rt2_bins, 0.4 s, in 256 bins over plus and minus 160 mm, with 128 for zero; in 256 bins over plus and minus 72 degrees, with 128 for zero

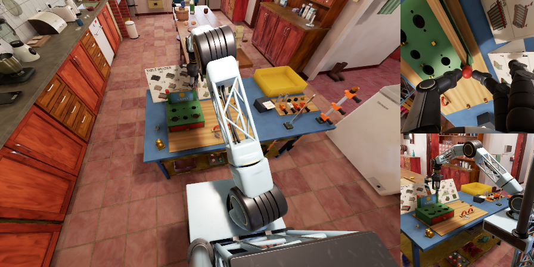R 889 115 227, 0 0 -100, 90 -44 0, 19, tips 0 -22 175, 30 98 175, 0 20 177, -30 94 176. Base. Camera 11 194 860, 57 -8 -82, -14 -99 0

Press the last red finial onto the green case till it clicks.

0 128 128 118 128 128 128 248 128 130 127 128 128 128 128 125 127 128 128 128 128 128 128
